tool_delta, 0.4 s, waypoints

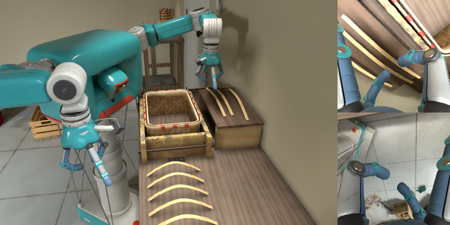R -207 400 461, -1 100 1, -72 0 -69, 21, tips 0 -17 111, 94 0 111, 0 17 111, -94 0 111. L 156 402 969, 0 100 0, -99 0 -10, 21, tips 0 17 111, 93 0 111, 0 -17 111, -93 0 112. Base. Camera 628, -2 49 87, 100 3 0

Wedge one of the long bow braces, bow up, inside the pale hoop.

R500500500500500501501t500499501i503500497m500500501r497500497 L490499500500500500500t500500500i503500497m500500500r497500497 B499500501
